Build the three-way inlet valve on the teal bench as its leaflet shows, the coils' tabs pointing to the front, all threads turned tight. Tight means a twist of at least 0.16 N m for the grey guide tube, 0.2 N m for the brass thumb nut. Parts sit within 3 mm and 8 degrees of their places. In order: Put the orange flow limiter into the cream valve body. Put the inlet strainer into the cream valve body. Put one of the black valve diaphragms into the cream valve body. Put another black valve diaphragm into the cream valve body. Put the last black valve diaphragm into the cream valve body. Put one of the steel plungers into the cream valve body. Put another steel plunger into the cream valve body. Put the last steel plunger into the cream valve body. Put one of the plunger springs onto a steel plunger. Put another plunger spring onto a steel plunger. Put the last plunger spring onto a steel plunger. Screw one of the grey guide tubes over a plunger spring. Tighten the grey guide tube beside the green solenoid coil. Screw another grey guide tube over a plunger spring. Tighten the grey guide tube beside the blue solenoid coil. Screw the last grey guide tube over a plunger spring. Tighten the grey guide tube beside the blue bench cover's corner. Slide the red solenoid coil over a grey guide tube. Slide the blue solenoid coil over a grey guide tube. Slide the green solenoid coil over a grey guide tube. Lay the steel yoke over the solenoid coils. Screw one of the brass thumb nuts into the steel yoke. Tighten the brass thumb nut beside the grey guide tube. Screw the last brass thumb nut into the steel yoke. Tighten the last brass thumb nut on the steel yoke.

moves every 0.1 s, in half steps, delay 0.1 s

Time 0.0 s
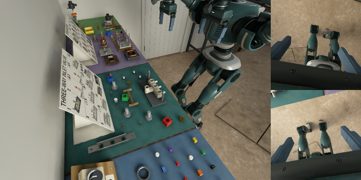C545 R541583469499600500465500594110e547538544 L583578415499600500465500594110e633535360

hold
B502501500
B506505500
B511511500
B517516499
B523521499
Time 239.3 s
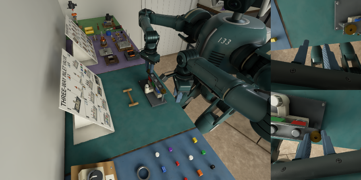C545 R514632422499600499444500583025e510578498 L540624358499600499503501600033e570564289

R500500500500558500500
R500500500500538500500
R500500500500526500500
R500500500500522500500
R500500500500522500500
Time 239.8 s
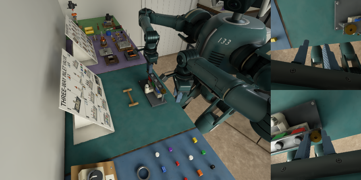C545 R514632422499600499477500597025e510577498 L540624358499600499503501600033e570564289

R500500500500526500500
R500500500500540500500
R500500500500554500500
R500500500500564500500
R500500500500566500500
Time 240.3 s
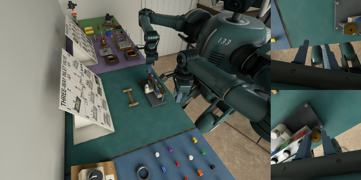C545 R514632422499600500516500599024e510578497 L540624358499600499503501600033e570564289

R500500500498566500500
R500500500498562500500
R500500500500548500500e500496500
R500500500500480500500
R500500500500464500500
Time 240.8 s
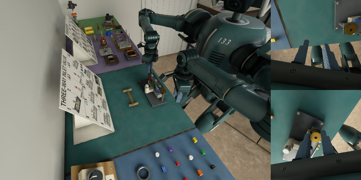C545 R514632422499600499548501588024e510578498 L540624358499600499503501600033e570564289

hold
hold
hold
R500500500500526500500
R500500500500554500500
R500500500500570500500
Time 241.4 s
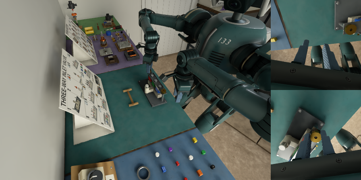C545 R514632422499600499551501586024e510578498 L540624358499600499503501600033e570564289

R500500500500572500500
R500500500500572500500
R500500500500570500500
R500500500500572500500
R500500500500568500500e502492500
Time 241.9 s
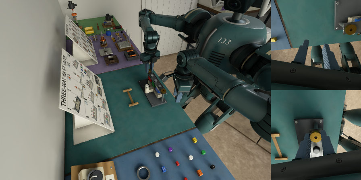C545 R514632422499600499591501541024e510579497 L540624358499600499503501600033e570564289

R500500500500544500500
R500500500500518500500
hold
hold
R500500500500500500510
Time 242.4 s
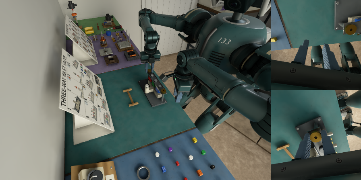C545 R514632422499600500599501516025e510578497 L540624358499600499503501600033e570564289

R500500500500500500508
hold
hold
R497488504
R495470509
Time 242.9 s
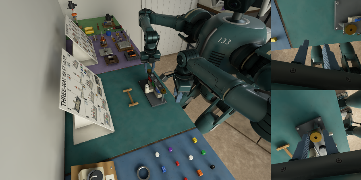C545 R514632422499600500599501516033e510577498 L540624358499600499503501600033e570564289

R487454524
R474450545
R463452564500500500527
R460458571
R462462567
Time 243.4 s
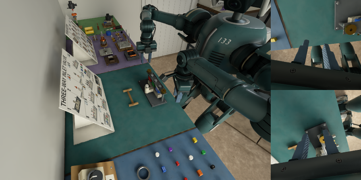C545 R507620435499600499599501516042e518574509 L540624358499600500503501600033e570564289

R463466562
R471472550
R479480535
R489490521
hold
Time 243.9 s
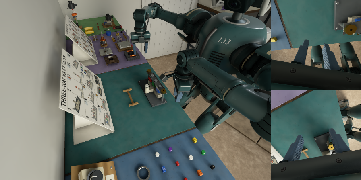C545 R500613446499600499599501516060e525574516 L540624358499600500503501600033e570564289

hold
hold
R500500500
hold
hold
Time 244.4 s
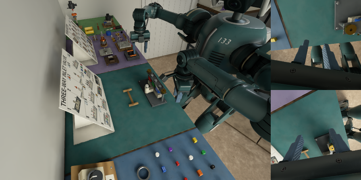C545 R500613446499600500599501516060e525574516 L540624358499600499503501600033e570564289

hold
hold
hold
hold
hold
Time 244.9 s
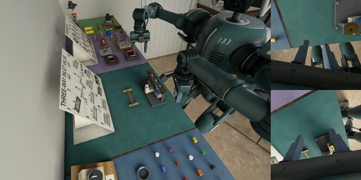C545 R500613446499600500599501516060e525574516 L540624358499600499503501600033e570564289

done
